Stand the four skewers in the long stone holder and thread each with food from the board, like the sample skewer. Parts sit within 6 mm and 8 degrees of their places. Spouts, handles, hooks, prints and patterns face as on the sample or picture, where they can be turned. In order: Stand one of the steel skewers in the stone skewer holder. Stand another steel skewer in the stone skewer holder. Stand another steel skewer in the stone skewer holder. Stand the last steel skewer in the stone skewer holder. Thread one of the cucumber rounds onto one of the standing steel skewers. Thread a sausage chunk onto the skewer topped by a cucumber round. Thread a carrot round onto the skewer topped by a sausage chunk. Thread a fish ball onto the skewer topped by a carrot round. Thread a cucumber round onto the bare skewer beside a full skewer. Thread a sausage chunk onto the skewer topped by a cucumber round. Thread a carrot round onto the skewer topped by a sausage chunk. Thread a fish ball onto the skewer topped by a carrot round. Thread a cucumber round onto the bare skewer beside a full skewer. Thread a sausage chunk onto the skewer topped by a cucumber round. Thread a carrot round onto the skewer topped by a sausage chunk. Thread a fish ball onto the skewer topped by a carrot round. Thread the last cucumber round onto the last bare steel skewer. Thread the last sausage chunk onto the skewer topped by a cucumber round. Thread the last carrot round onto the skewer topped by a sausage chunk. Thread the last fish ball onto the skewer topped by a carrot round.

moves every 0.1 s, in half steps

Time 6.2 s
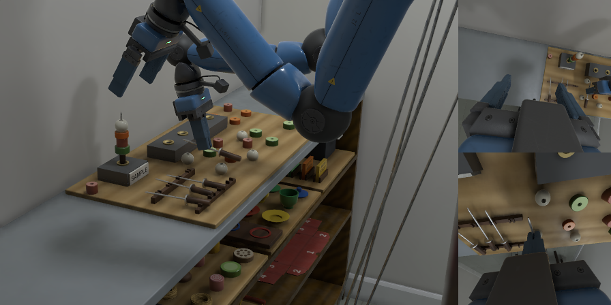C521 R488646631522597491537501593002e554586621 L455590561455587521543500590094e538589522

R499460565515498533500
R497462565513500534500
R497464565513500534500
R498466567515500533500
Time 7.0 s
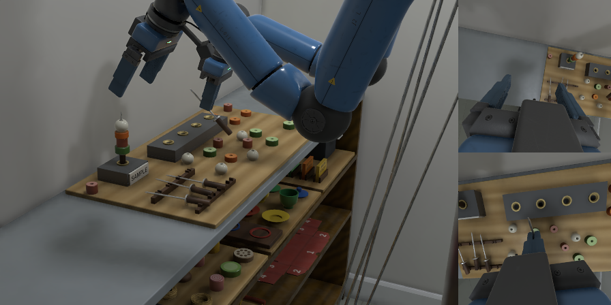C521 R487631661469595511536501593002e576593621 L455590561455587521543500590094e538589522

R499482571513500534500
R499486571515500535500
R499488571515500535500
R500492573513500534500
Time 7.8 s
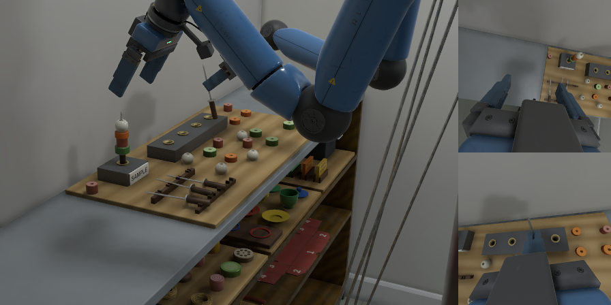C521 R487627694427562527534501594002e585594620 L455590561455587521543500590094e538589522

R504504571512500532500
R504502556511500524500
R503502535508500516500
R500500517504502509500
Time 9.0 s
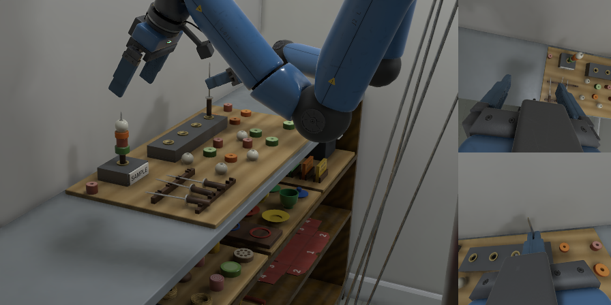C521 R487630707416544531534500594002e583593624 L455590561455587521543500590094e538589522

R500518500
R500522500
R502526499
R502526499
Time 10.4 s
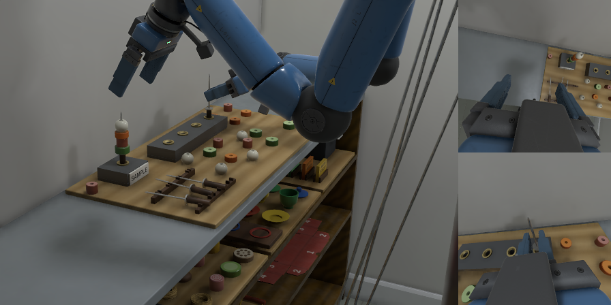C521 R487637707415544531534500594018e582593625 L455590561455587521543500590094e538589522

hold
hold
hold
hold
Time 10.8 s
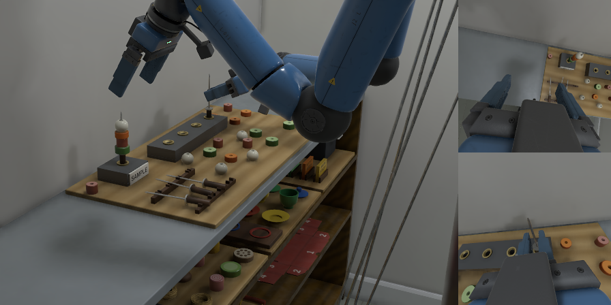C521 R487637707415544531534500594018e582593625 L455590561455587521543500590094e538589522

hold
hold
R512498493
R526496484499500498500
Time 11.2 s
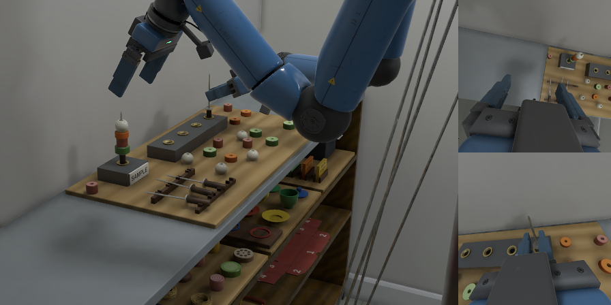C521 R489637706416544531534500594018e583593624 L455590561455587521543500590094e538589522

R534500461496500489500
R539506438490500480500
R538512421487502473500
R533514413488502468500
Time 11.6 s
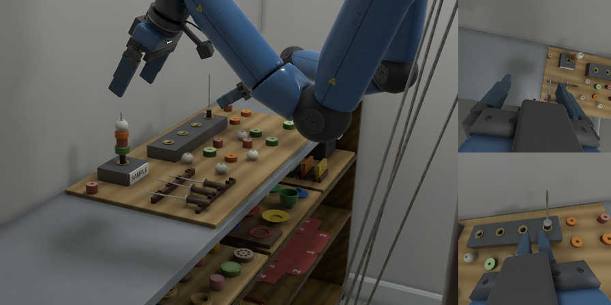C521 R498639691425560528535501594018e590594614 L455590561455587521543500591094e538589522

R532516409487502466500
R530518409485502465500
R530518411485500465500
R530516411485500467500
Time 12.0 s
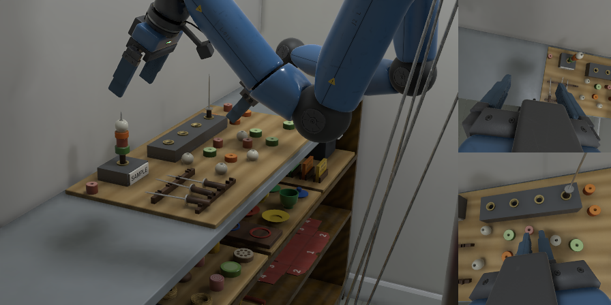C521 R505643671444580521537501593018e598593607 L455590561455587521543500591094e538589522

R524516412485502467500
R515516411485502465500
R508514414485500465500
R500514416483500466500
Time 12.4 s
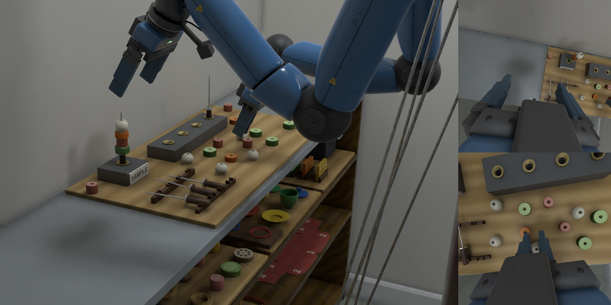C521 R508646652467593513538501592018e600593609 L455590561455587521543500591094e538589522

R490514418483502466500
R482514419485500465500
R475514422483500466500
R467512425483500466500
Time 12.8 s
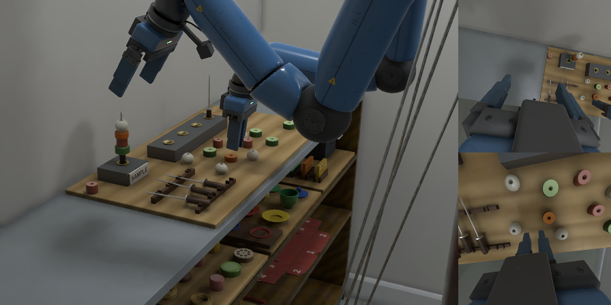C521 R504649635493600502540501592018e589594615 L455590561455587521543500591094e538589522

R459510426485500465500
R453510426485502465500
R446510431483502466500
R443508434483500466500
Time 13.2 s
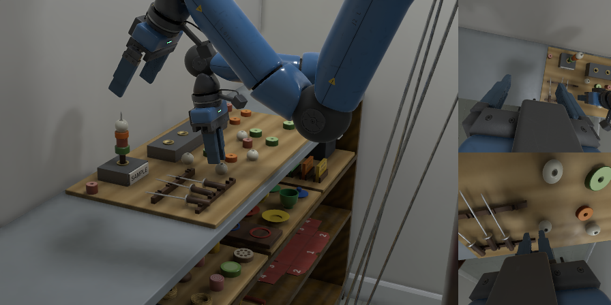C521 R493651619520598491541500591018e565591617 L455590561455587521543500591094e538589522

R444506438486500469500
R449506445487502473500
R462504457490502478500
R476502471492502486500
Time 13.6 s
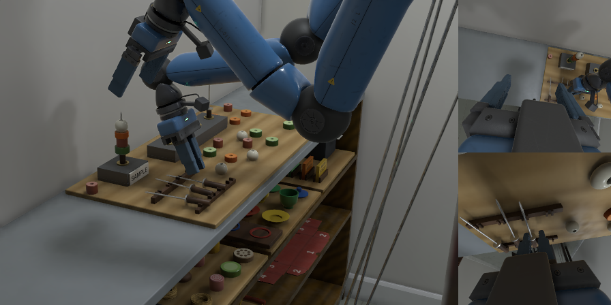C521 R483653608538591483542499591018e540579616 L455590561455587521543500591094e538589522

R488502485495500493500
hold
hold
hold
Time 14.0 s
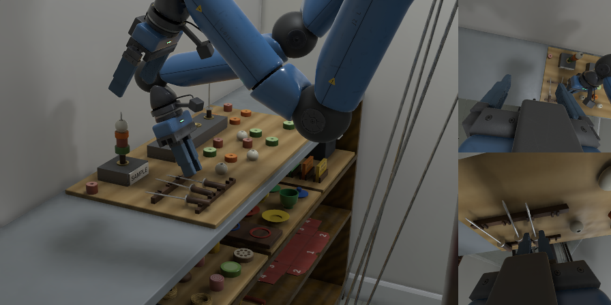C521 R482653606540590482542500591018e535576616 L455590561455587521543500590094e538589522

hold
R500512500500502500500
R500522500500502500482
R500526500
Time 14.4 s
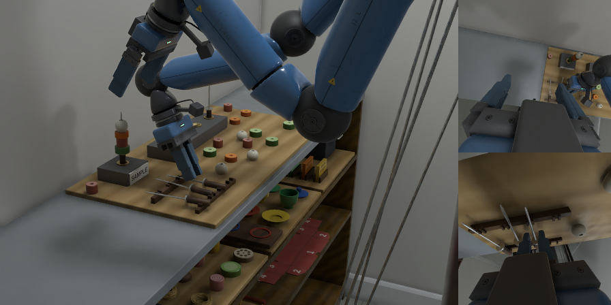C521 R482656606540590481543500590018e534575616 L455590561455587521543500590094e538589522

R498524501
R500514500
hold
hold
hold
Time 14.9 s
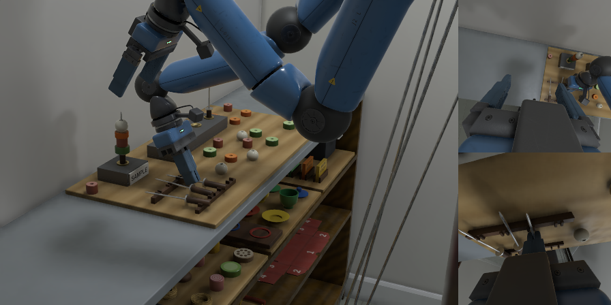C521 R482659606540590481543500590002e532574616 L455590561455587521543500590094e538589522

hold
R500490504
R500478511501502502500
R499468526506502511500
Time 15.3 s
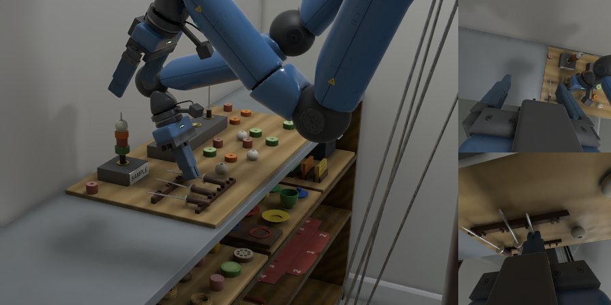C521 R482655608538591482544500590002e534575616 L455590561455587521543500590094e538589522

R500464539510500522500
R500462549513500529500
R498460556514500531500
R497460561516500530500
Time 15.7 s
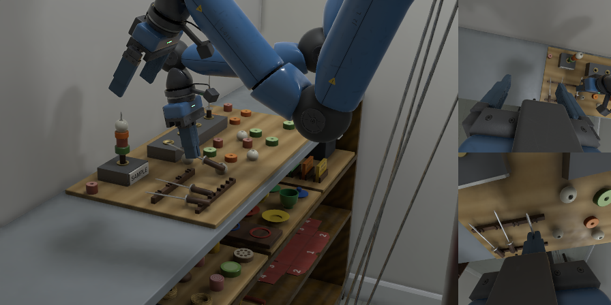C521 R482647620517598491544501590002e549585618 L455590561455587521543500590094e538589522

R497462561517500532500
R497464561517500532500
R496466562517498532500
R496468563517500532500
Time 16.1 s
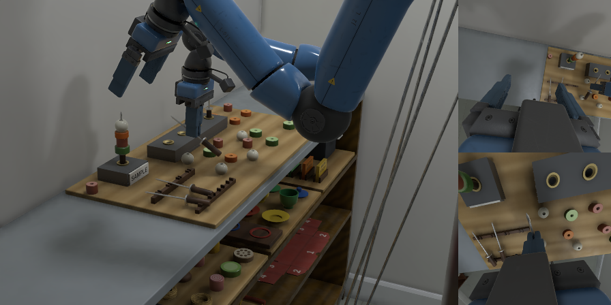C521 R481639633492600503543501590002e562590619 L455590561455587521543500590094e538589522

R498470563516500530500
R499474565516500530500
R497478565517500532500
R497480565517500532500
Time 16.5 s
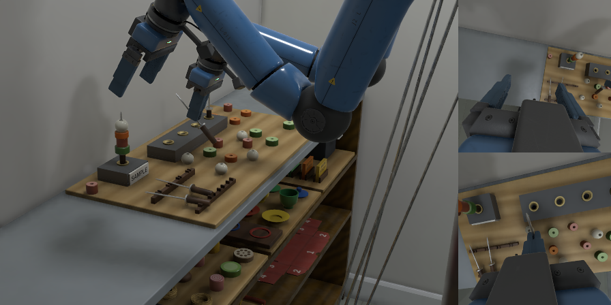C521 R480633648468593515543500590002e573592619 L455590561455587521543500590094e538589522

R498482567517500532500
R498486567517500532500
R500488566517500532500
R500490568517500532500
